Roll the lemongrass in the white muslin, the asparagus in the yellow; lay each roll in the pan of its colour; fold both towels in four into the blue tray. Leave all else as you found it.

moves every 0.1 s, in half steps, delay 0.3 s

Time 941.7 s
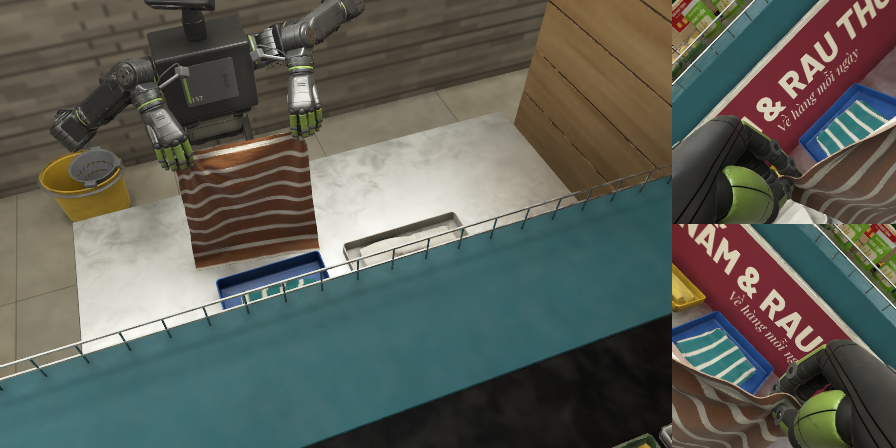C550 R401734499509599486555484418000t516549621i525555625m504554625r487550622l472552609e324737534 L468733522501599483494517598000t516448620i524444626m503451623r488452622l472450610e499705621

R497514523 L496514521
R498510517 L498510517e504500513
L499504511
R498500504
hold
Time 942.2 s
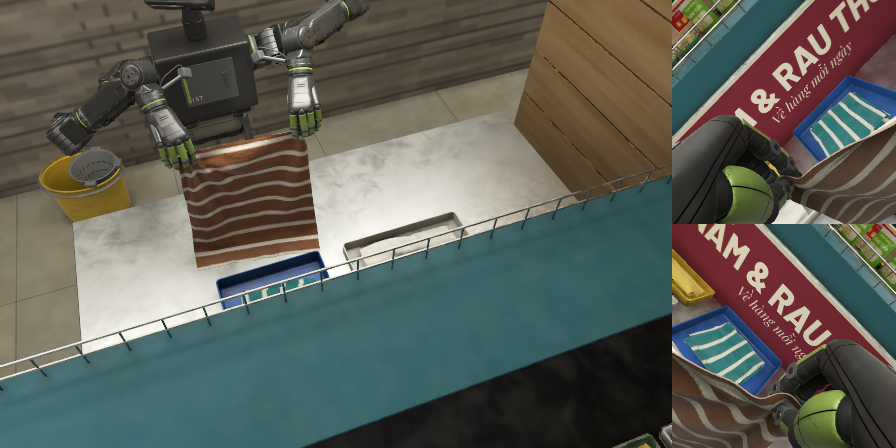C550 R400739505509599486555484418000t516549621i525555625m504554625r487550622l472552609e320741535 L468739528501599484494516598000t516448620i524444626m503451623r488452622l472450610e503707626

R499498502498500499500
L497498501498500499500
hold
hold
hold
hold
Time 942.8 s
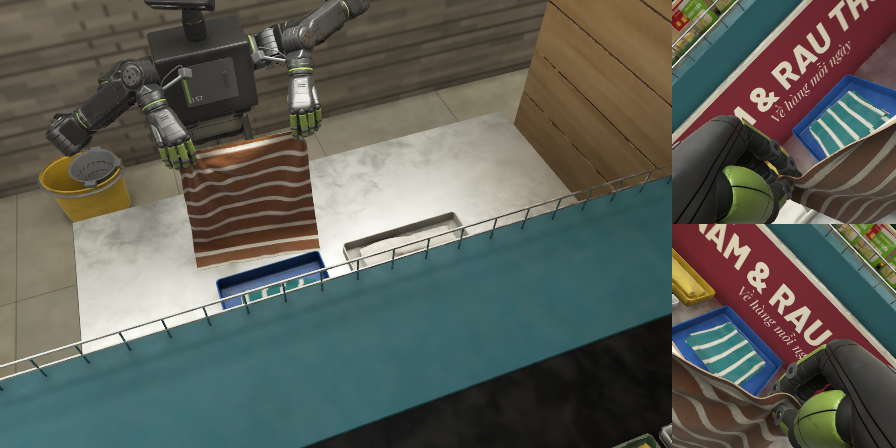C550 R400740506509599486555483418000t516549621i525555625m504554625r487550622l472552609e320741535 L467739529501599483494517598000t516448620i524444626m503451623r488452622l472450610e503706627

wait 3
R497504510 L497502505500502500500
R498510517502502501500 L498508508502502501500
R498516521504504502500 L500516513504504502500
R497522528505504503500 L502520514504504500500
R497526532505504503500 L501522516504504500500
R496528534505504503500 L500524518504506500500
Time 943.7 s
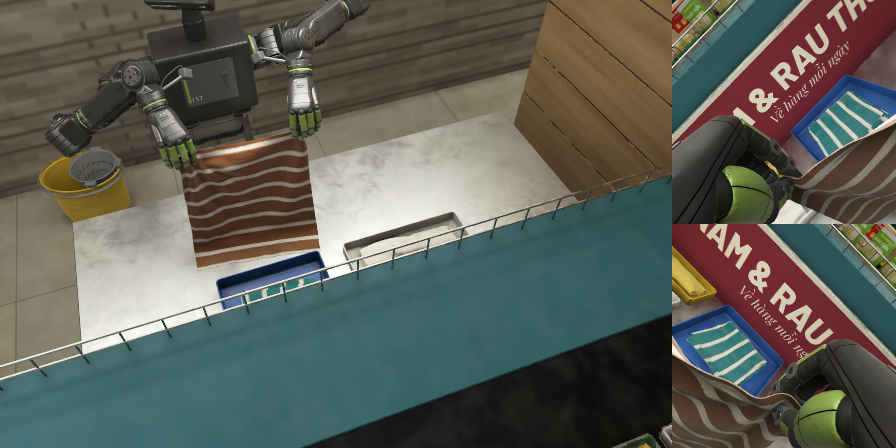C550 R400742508509599487554484417000t516549621i525555625m504554625r487550622l472552609e319742535 L467741529501599484495516599000t516448620i524444626m503451623r488452622l472450610e504708628

R495530536505504503500 L500526518504506500500
R497530537505506503500 L500526518507506499500
R497530537505506503500e494492503 L501530521507506499500
R496530534507504504500e494492503 L501534521507506499500
R494530533507504504500e495500502 L499536524507506499500
